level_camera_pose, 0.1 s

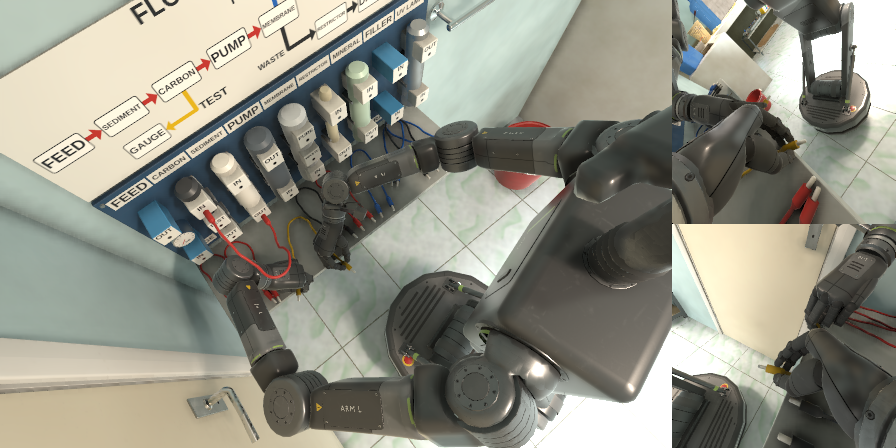R -89 966 269, 33 89 -33, -69 0 -72, 7, tips 15 35 125, 24 57 125, 6 56 126, -10 41 57, -21 40 52. L -211 956 199, 0 100 0, -97 0 -23, 9, tips 15 -34 124, 24 -57 126, 7 -59 125, -10 -40 63, -21 -39 57. Base. Camera 972, -10 92 37, 99 11 0
R478741317533589467431500428007t500500500i500500500m500500500r500500500l500500500 L447739300500600500403500477009t500500500i500500500m500500500r500500500l500500500 B500500500

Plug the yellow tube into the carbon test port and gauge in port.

R478741317533589467431500428000t501510497i499496498m500494497l500501499 L448737298499600499404499472000t501493498i498505498m500504498r500500498l501499498
